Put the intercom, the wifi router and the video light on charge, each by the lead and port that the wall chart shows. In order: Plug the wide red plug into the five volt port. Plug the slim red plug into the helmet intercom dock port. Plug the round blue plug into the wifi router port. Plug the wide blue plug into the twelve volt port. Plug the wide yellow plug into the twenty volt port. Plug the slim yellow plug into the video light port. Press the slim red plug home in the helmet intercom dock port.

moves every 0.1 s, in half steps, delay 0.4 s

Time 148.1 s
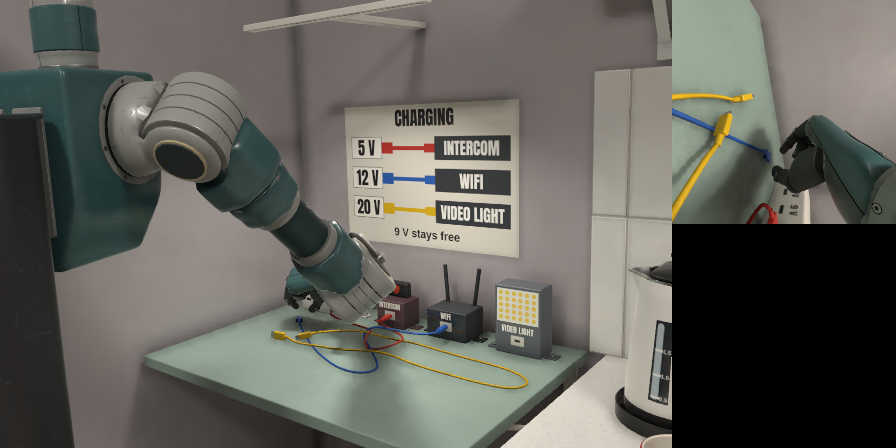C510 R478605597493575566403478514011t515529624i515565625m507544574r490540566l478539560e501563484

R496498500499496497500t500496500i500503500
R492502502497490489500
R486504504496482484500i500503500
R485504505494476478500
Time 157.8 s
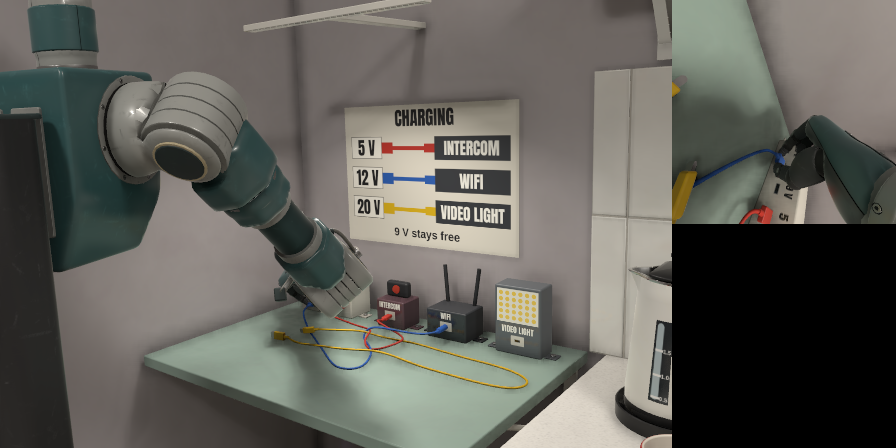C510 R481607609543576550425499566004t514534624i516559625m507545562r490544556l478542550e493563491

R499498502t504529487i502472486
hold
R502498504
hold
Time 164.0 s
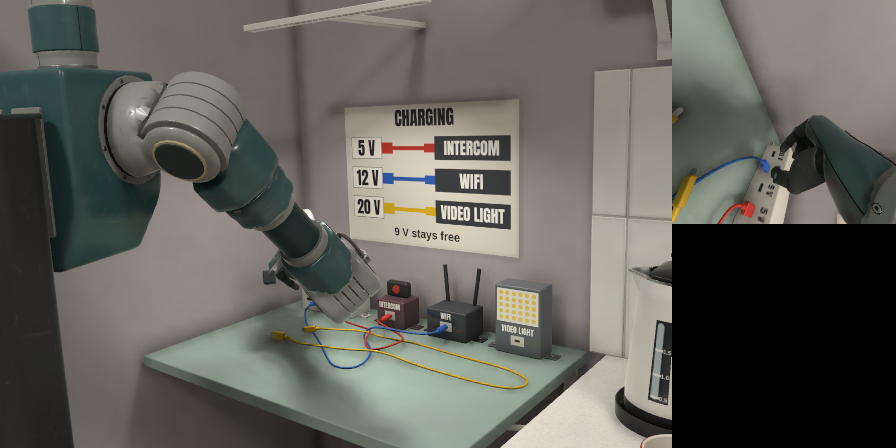C510 R477596604543575550425499566014t515526624i515568625m506543574r490540566l478539559e496564487

hold
R495500488492486493500t500498500i499501500
R493504477484472488500
R491504467478458482500i500501500
R491506460474448480500
R490506454473440482500
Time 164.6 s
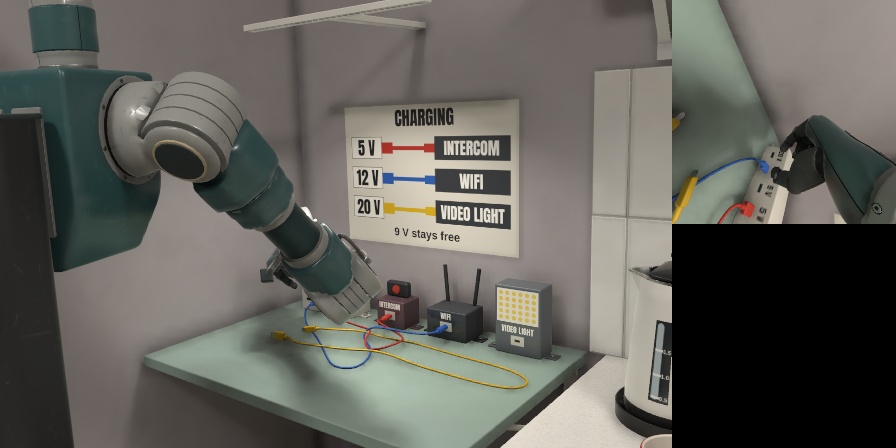C510 R476595603543576550425499566014t515526624i515568625m506543574r490540566l478539559e496564487

R491508453474436485500
R491508453474432489500
R491508453476430493500
R491508453481430501500
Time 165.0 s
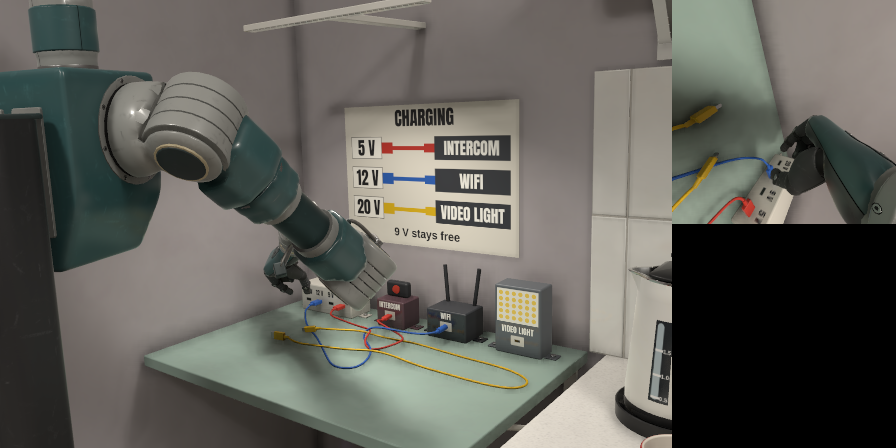C510 R475597597538578550411516544016t515525624i515569625m506543574r490540566l478539559e503558488

R492508451485430505500
R493506452488430512500
R494506455491432516500
R495506460493440519500
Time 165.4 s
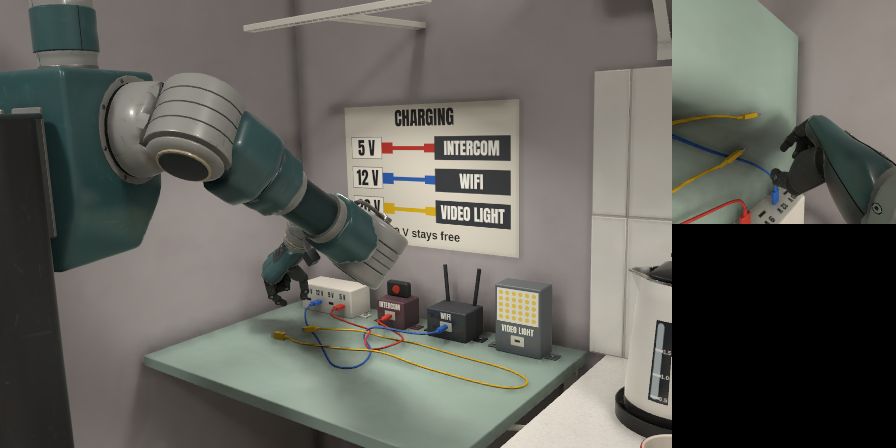C510 R473599588522584549404527497017t515524624i515569625m506543574r490540566l478539559e507552491

R495508465495448520500
R495506469498456520500
R495506474497464517500
R494504478499470513500
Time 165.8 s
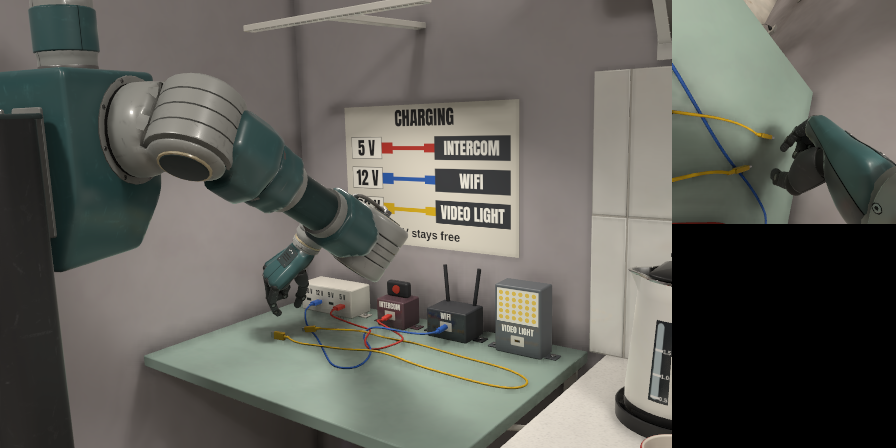C510 R471600578493588546415520451017t515524624i515569625m506543574r490540566l478539559e506550493

R496502484498478511500
R496500491499488506500
hold
hold
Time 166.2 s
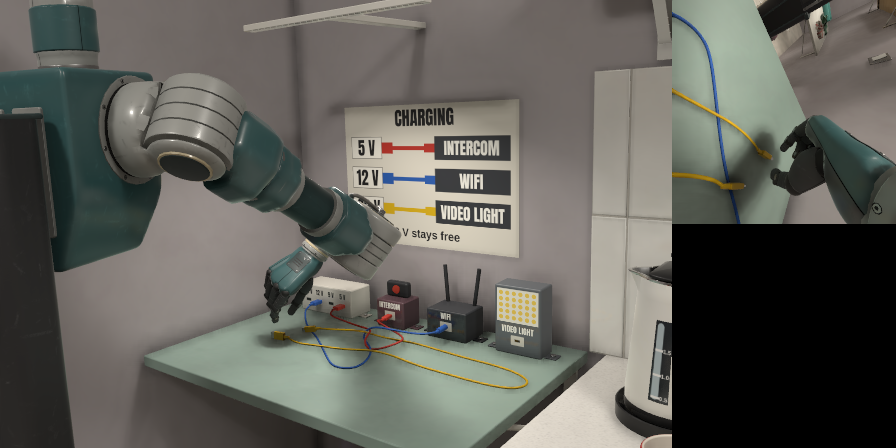C510 R469602572468587538433508426017t515524624i515569625m506543574r490540566l478539559e504550495

hold
hold
hold
R498498499
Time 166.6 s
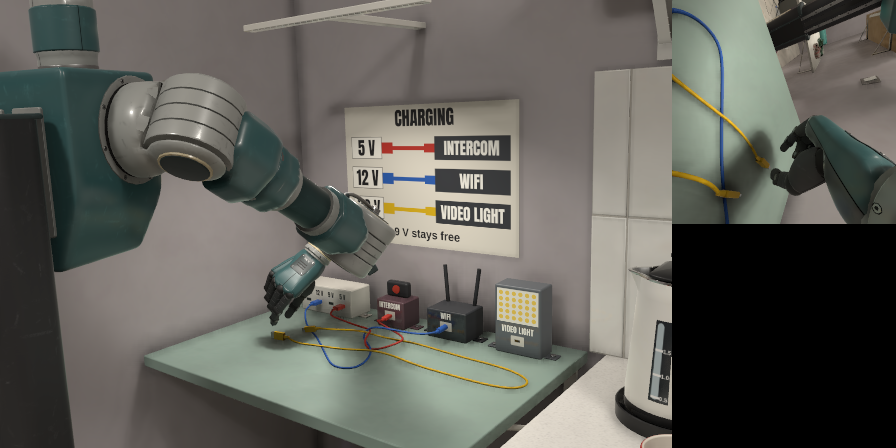C510 R469602570459585534441504419017t515524624i515569625m506543574r490540566l478539559e502549497

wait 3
R495516504
R494532510
R493538512501502498500
R495534509
R497528501
R497520498
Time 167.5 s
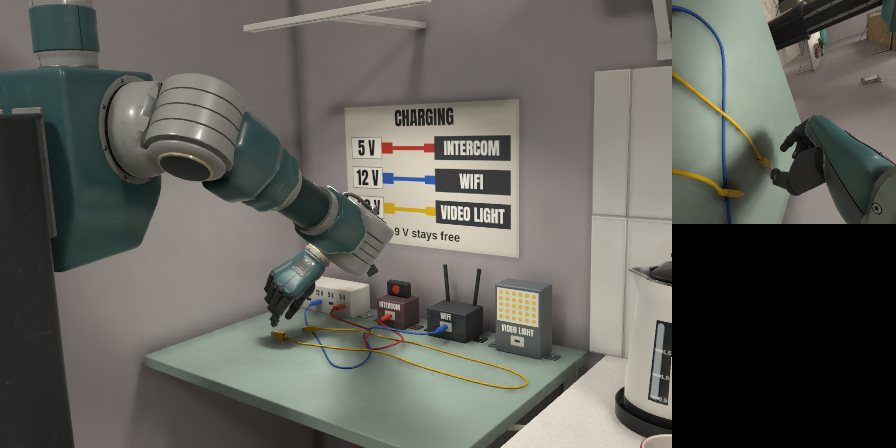C510 R469604571460585534441504419017t515524624i515569625m506543574r490540566l478539559e502549497

R497510498
hold
hold
Rt500503500i499497500
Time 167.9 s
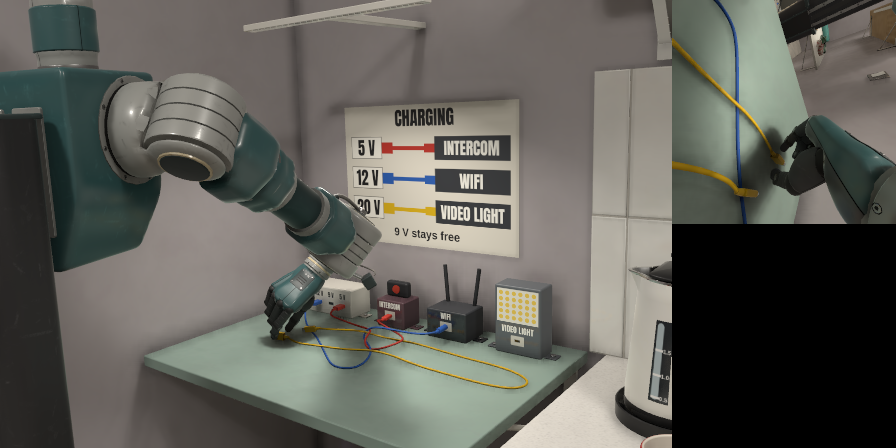C510 R468611573460585534441505420017t515524624i515569625m506543574r490540566l478539559e497550500

Rt500505500i499495500
Rt500505500i500495500
Rt500504500i501494500
Rt500504500i501494500
Rt500504500i501494500
Rt500504500i501494500
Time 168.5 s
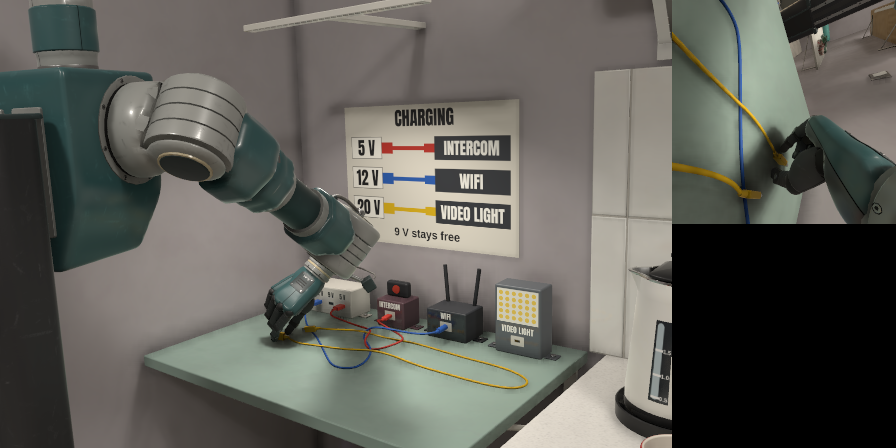C510 R468612573460585534440505420013t515527624i515567626m506543574r490540566l478539559e497550500

Rt500504500i501493500
Rt500504500i501493499
Rt500504500i501493499
Rt500502499
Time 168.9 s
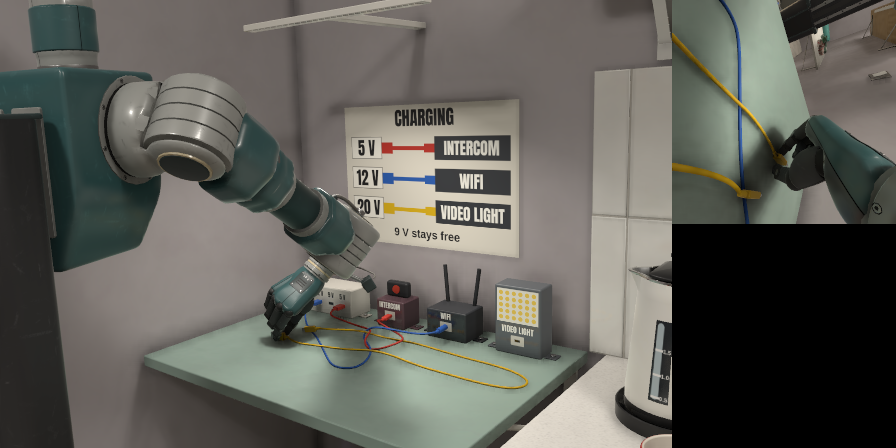C510 R468612573460585534440505420005t515532624i516560626m506543574r490540566l478539559e497550500

Rt501507498i502491497m500500499r500500499l501500499
Rt501511496i502487495m500500497r500500497l501500497
Rt501512496
Rt502513496i502487495m500500497r500500497l501500497
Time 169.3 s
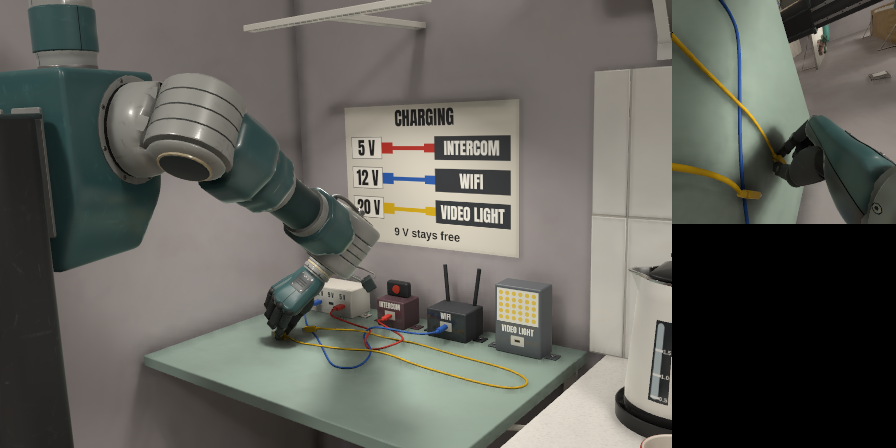C510 R468611572460585534440505420000t515535625i516556626m506543574r490540566l478539559e497550500

Rt501509498i501490497m500500497r500500497
Rt501507498i501492497m500500497l500500498
Rt502509497i502490497m500500497r500500497l500500498
Rt501506498i501493498m500500497
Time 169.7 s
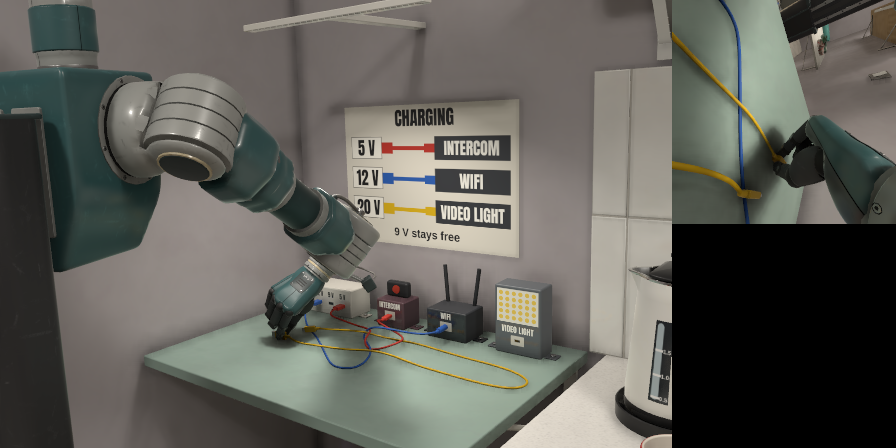C510 R468612573460585534440505420000t515536624i516554626m506543571r490540563l479539557e497550500

Rm500501498r500501499l500501499
R494494499498504499500t501508498i501492497r500501499
R487484502498512499500t501507498i501493498r499502499
R476480509501526498500i501494498m500500501r499501500
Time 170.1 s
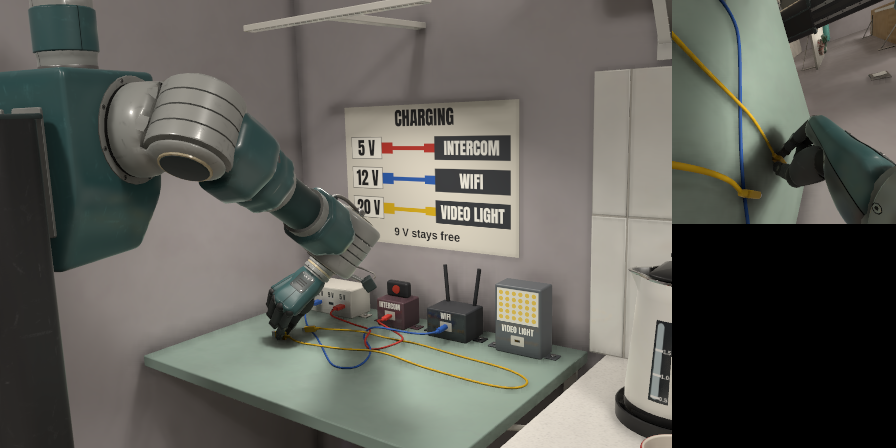C510 R468612573460585534440505420000t515536624i516555626m506543568r490540560l479540554e497550500

R466486515500542496500
R455492518499558497500i501493497
R447494522500568504500t501508498i501491497e513534459
R449496523500572507500t502509497i502490497m500500499r500501499l500500499
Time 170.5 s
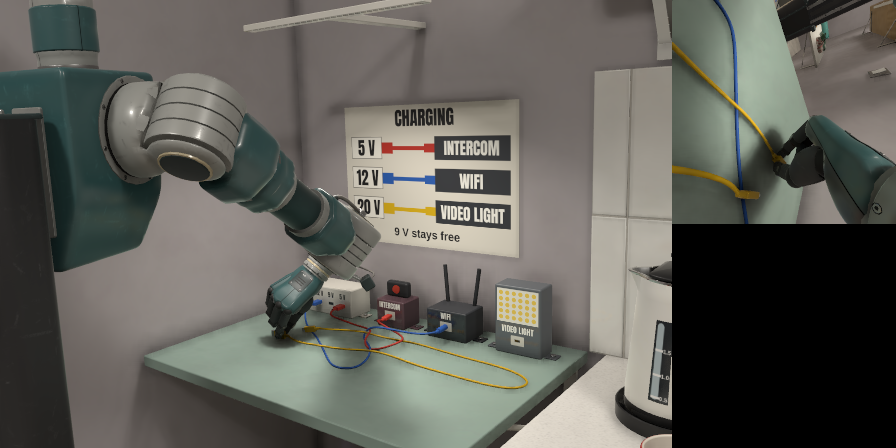C510 R467610573462586535438504422000t515535624i516555626m506544566r490541559l479541553e497551499

R461498523500574504500t502511497i502489497m500501497r500501498l500501499
R474500524501574498500t502512497i502488496l500501498
R484500523500574496500t502512496i502487495r500501498
R490502522504572498500m500500499
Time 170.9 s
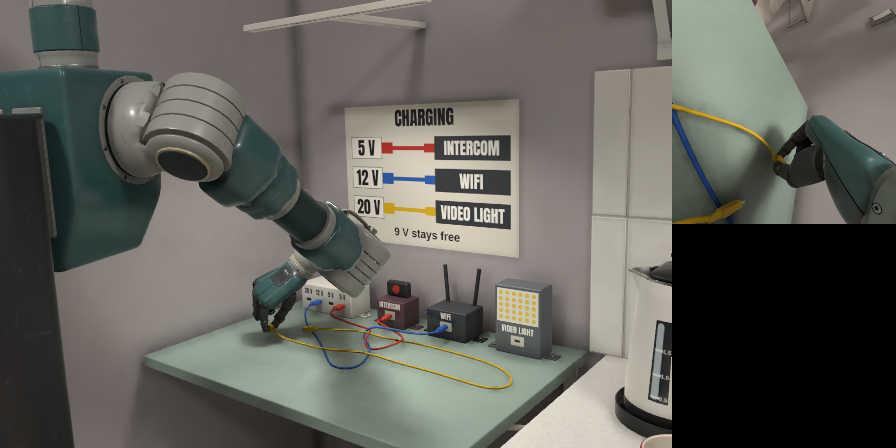C510 R460609577478586546414505449000t515536624i516555626m506544567r490542559l478541553e501557492

R492502518507570504500
R494502518510562506500m500500499
R495502516511554509500
R496506511510532506500
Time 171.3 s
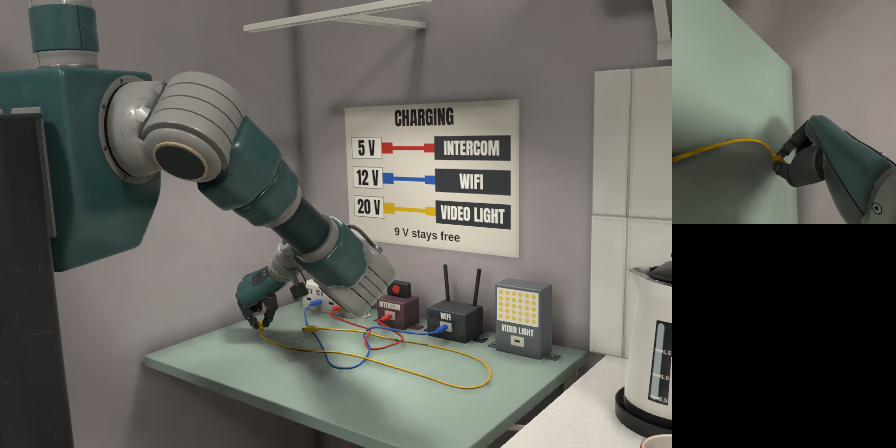C510 R455609582503586551400505498000t515536624i516554626m506545564r490543557l478542551e501562485

R498512503505500503500
R502512501503480499500t502510497i502489496
R504508500501478498500t502509498i501490497
R501506498500484500500t502508498i501491497
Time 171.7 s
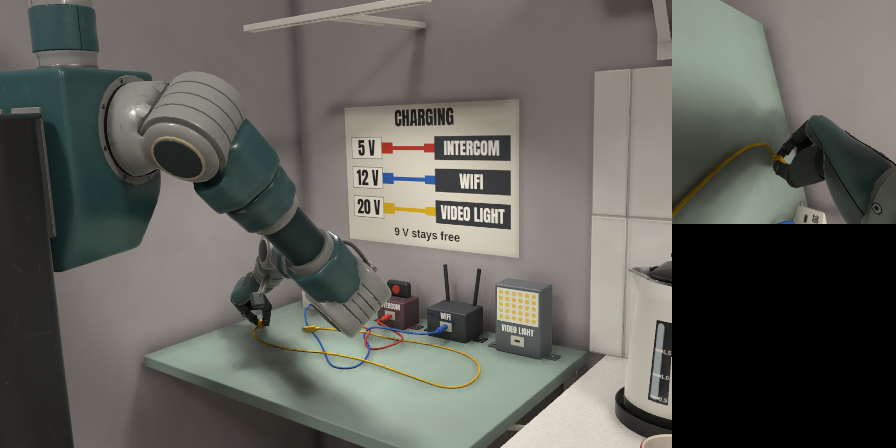C510 R455609586522584550409500540000t515536624i517554626m506545563r490543556l478542551e498568480

Rt501506498i500493498m500500501r500499501l501500501
Rm500499502r500499502
Rm500499503l501499502
hold
